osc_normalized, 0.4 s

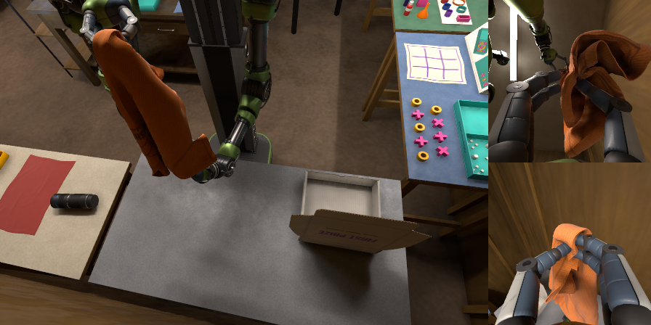R 527 25 1631, 87 50 -3, 50 -87 0, 0, tips 0 -5 141, 12 9 145, -12 7 144. L 538 41 1282, -2 -34 94, 100 -6 0, 23, tips 0 20 144, 12 -20 146, -12 -20 146. Base. Camera 900 345 1943, -45 -15 -88, -15 98 -9

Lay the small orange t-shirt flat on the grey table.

[0.000, 0.000, 0.000, 0.000, 0.000, 0.000, 1.00, 0.000, 0.000, 0.000, 0.000, 0.000, 0.000, 0.000, 0.000, 0.000, 0.000, 0.000, 0.000, 0.000, 0.000, 0.000, 0.85, 0.000, -0.014, -0.003, 0.000, 0.015, -0.001, 0.000, 0.015, -0.001, 0.000, 0.000, 0.000]
